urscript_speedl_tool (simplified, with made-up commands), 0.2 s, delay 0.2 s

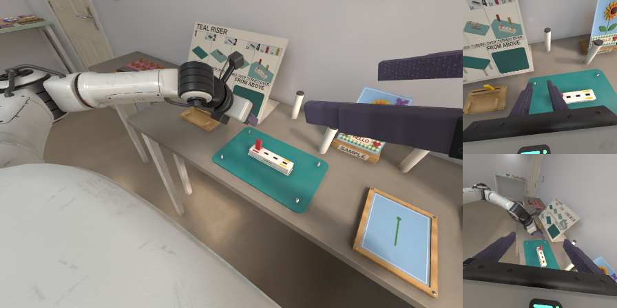R 151 113 212, -46 42 78, 83 -10 55, 128. L 48 345 472, 43 71 56, 79 0 -61, 40. Base. Camera 460, 0 73 68, 100 0 0

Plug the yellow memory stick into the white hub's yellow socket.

right: speedl(in_tool([0.000, 0.000, 0.000, 0.00, 0.00, 0.00]), a=5)
right: rq_move(0)
left: speedl(in_tool([0.046, -0.227, 0.044, 0.01, -0.01, -0.02]), a=5)
left: rq_move(176)
set_base([0.000, 0.000, 0.00])
